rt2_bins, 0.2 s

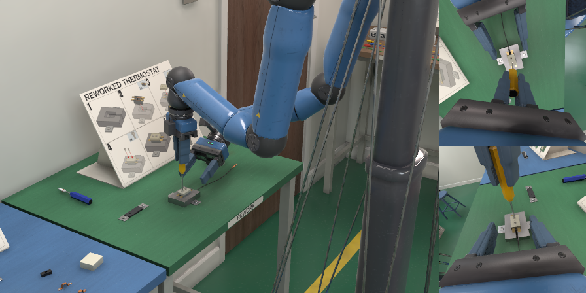R 435 81 62, 0 91 -42, 100 0 0, 66. L 438 131 135, 0 0 -100, -89 45 0, 16. Base. Camera -571 1480 916, 50 -76 -41, -84 -55 1

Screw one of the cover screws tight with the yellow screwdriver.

0 128 128 128 128 128 128 77 128 128 128 128 128 49 255 128 128 128
